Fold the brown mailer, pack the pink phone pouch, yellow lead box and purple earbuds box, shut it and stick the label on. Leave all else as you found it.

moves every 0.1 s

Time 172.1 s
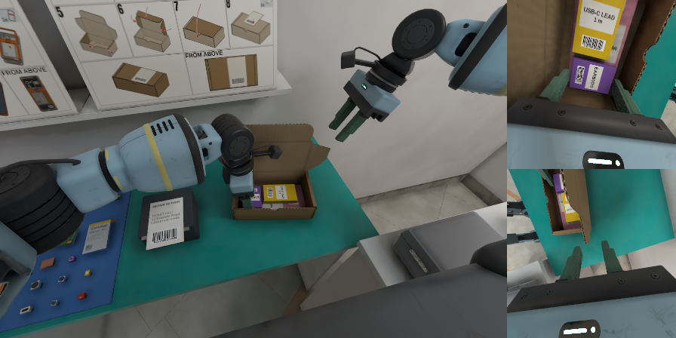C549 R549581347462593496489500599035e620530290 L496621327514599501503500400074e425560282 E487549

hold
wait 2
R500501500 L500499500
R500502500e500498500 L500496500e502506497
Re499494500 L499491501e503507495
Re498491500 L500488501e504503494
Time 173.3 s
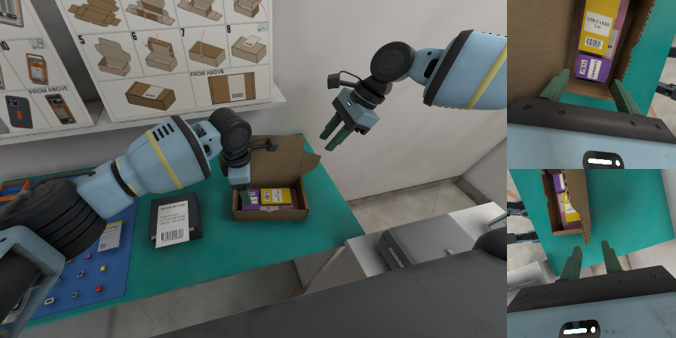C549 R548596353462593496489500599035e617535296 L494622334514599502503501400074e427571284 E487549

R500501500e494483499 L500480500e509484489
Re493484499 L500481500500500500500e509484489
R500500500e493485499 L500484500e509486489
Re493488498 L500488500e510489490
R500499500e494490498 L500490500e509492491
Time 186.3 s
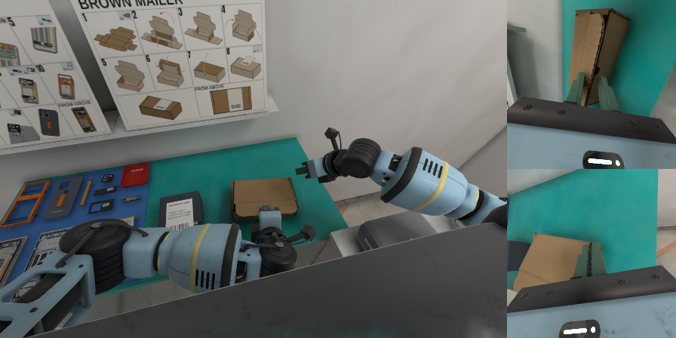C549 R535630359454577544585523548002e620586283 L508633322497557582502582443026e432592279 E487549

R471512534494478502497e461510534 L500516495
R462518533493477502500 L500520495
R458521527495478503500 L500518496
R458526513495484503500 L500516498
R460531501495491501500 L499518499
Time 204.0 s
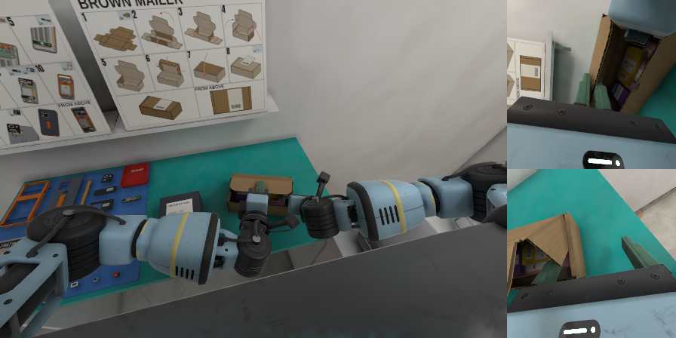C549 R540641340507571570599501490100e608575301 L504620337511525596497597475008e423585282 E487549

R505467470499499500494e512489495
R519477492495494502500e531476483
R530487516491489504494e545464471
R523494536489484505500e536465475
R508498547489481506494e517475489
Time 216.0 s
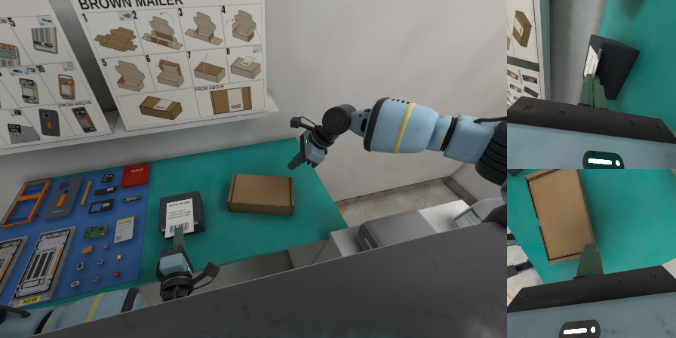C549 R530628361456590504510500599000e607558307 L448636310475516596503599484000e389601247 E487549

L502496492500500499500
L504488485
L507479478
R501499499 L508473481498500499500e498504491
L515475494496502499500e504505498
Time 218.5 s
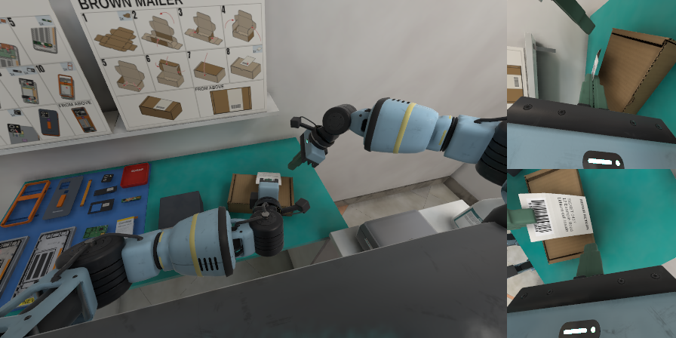C549 R530628361456590505510500599000e607558307 L510625343507541591497591459000e431598274 E487549

R467506494500498499500e479500513 L499516490496500500500
R462512494500498499500e474506514 L499518489496500500500
R466517495e475510511 L499518491497500500500
R480514496e484508506 L500519494497500500500
Re495502502 L500515496
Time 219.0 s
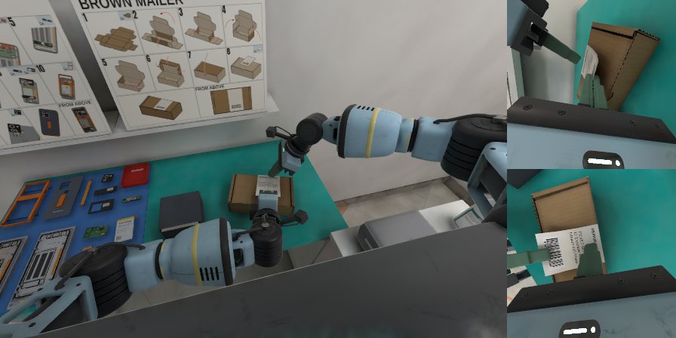C549 R514635359457590503508500600000e596561313 L510634339507546588497589454000e431601271 E487549

R500500500 L500510497
hold
hold
hold
R498508501
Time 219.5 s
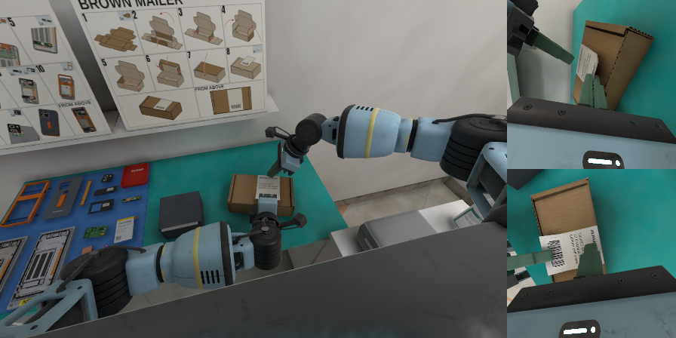C549 R514635359457590504508500600000e596561313 L510637338507547588497588453000e431602270 E487549

R496515501
R496515500
R498510500 L500500500500500501513
hold
R500505499499500500500 L500500500
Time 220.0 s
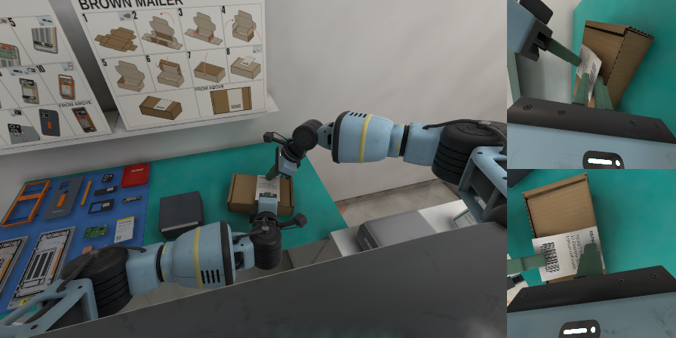C549 R513639359457590504508499600000e594564313 L510637339507547588496588454013e431602271 E487549

hold
L500500499
L499498493
R500504499500500500510 L499496487
R500499499 L498494483
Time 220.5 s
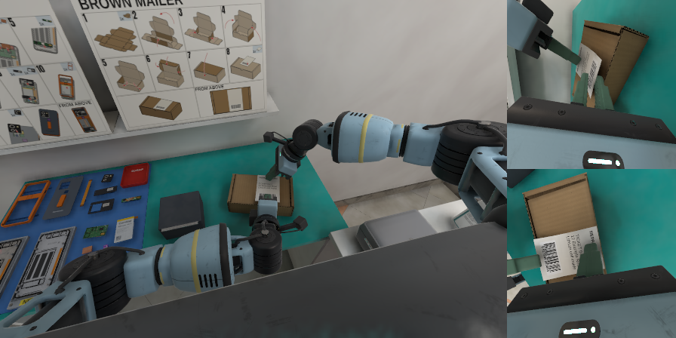C549 R513639359456590504508500600001e594564313 L510636335507547588496588453013e430603270 E487549

R500493497500500499529 L494491484498500499508
R499488489500500500500 L477489493491500495500e472493501
R498488478 L458488504483501492510
R498495471e512492496 L449489510479501491500
R497501471 L449488512478501491510
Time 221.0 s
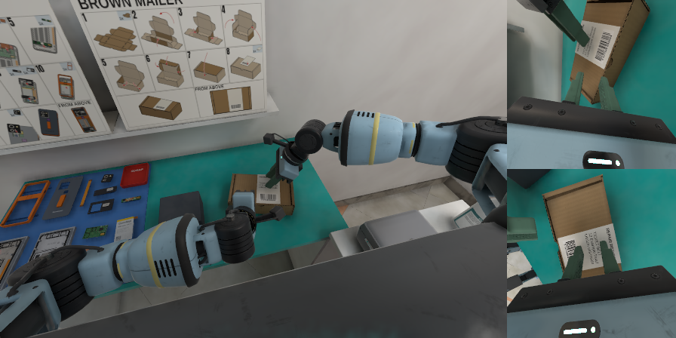C549 R512635350456590504508500600030e599560311 L494631333513564576504576436028e413598269 E487549

R499508479 L452489516478502492500
R500512489 L454490521479503494511
R500513496 L455491526480504496500
R499511499 L457491529480504496510
R500507500 L458491531480504496500
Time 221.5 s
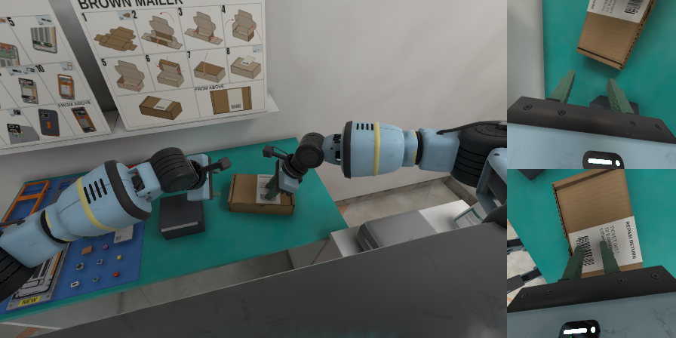C549 R512640345456590504508500600030e600562310 L469626345524586545507545411060e396583271 E487549

R500507500 L461492528482504497500
L476495517489503498500
L492499506
hold
L501500501500500500500
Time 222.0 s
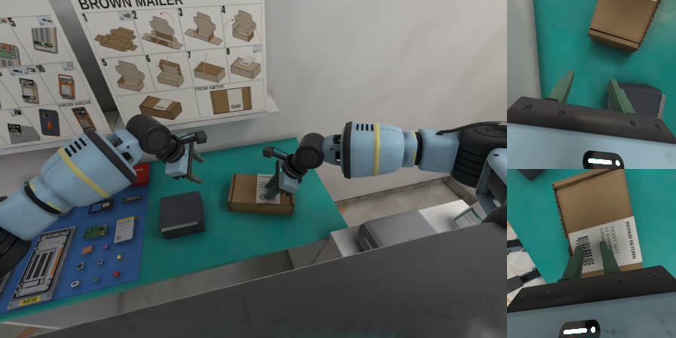C549 R511640345456590505508499600030e600563311 L458623352529591529504529404060e396577275 E487549

L500500501
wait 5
L500500502
hold
hold
hold
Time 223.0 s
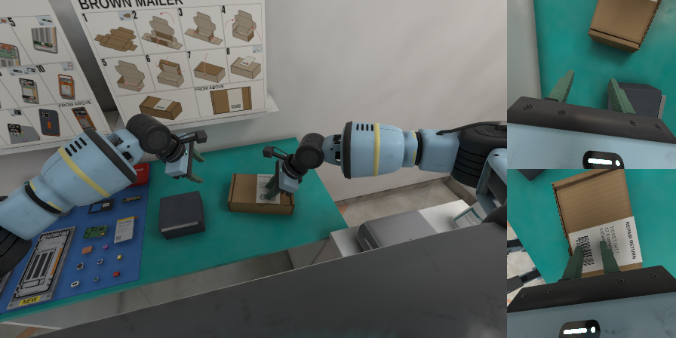C549 R511640345456590505508499600030e600563311 L458623353529591529504529404060e396577275 E487549

R505494499
R512482499499500499507
R528472501 L500499500
R546472500501500499507e536480479
R558476501505502496500e542479471
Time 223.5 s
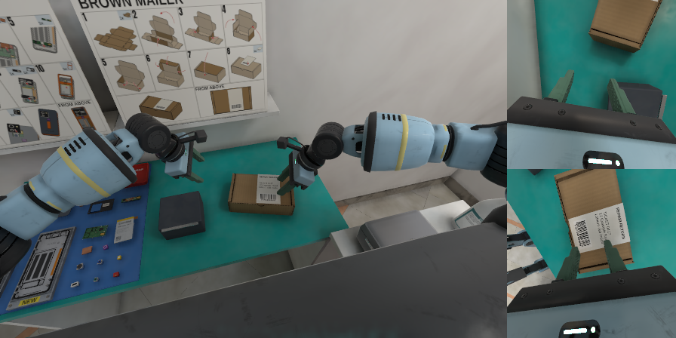C549 R524630344457590505508499600044e610557305 L458623352529591529504529404060e396576274 E487549

R562481501510505493506e542483466
R565488501515509489500e540487462
R562492501518511486500
R538494502513507491500
R513498501505503497500
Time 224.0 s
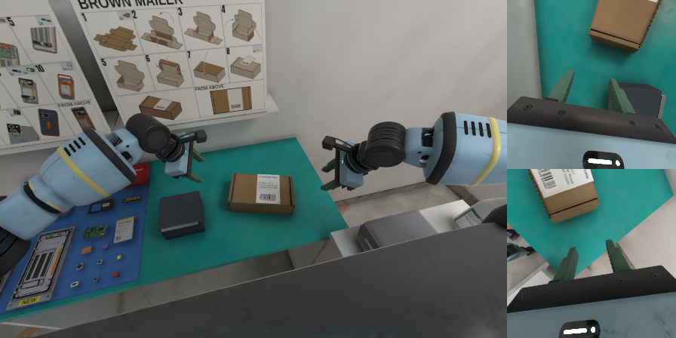C549 R554623345475592532519472594050e629550287 L458623352529591529504529404060e396576275 E487549

hold
R499501501
hold
hold
R500501499
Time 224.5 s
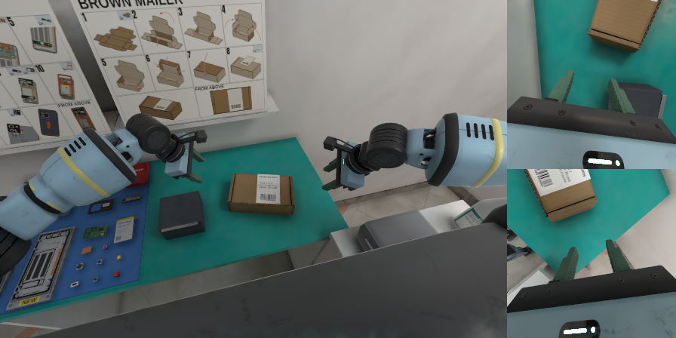C549 R554623345476591533520471594050e629550287 L458623352529591529504529404060e396576274 E487549

R500502499
hold
hold
hold
hold
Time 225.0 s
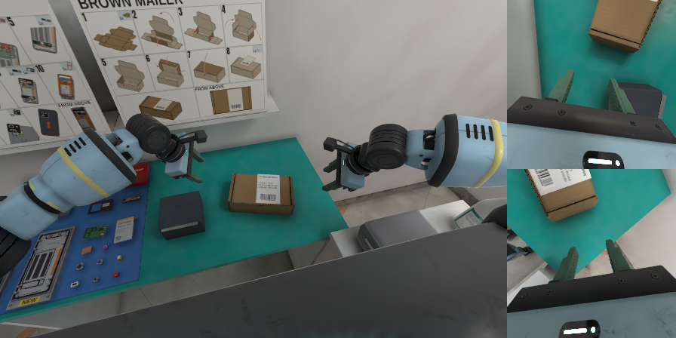C549 R554623345476591533520472594050e629551287 L458623352529591529504529404060e396576274 E487549

hold
hold
hold
hold
hold
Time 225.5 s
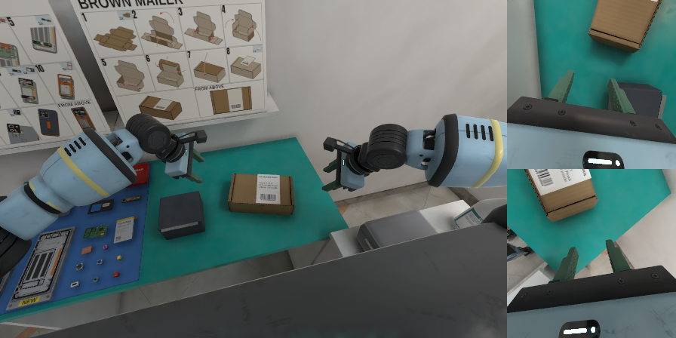C549 R554623345476591533520472594050e629551287 L458623352529591529504529404060e396576274 E487549

done
